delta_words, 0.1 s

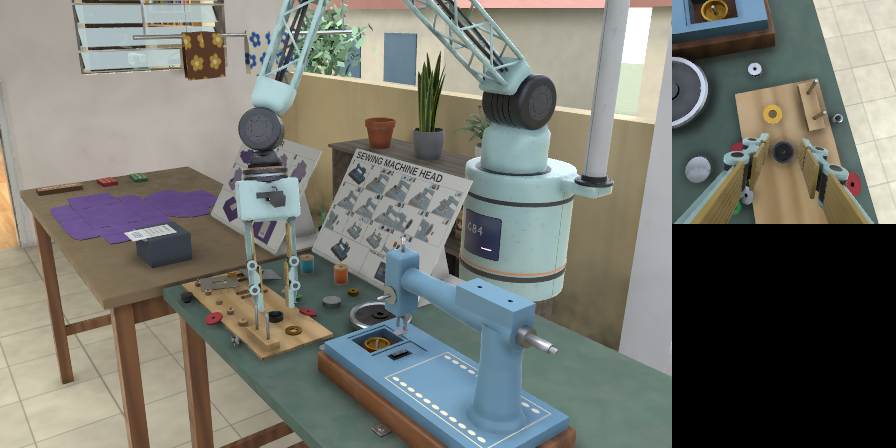R -128 548 1152, 6 97 -24, -97 0 -25, 46. Base. Camera 610, 0 32 95, 100 1 0

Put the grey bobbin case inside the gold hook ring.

R down 8 tipaway 0
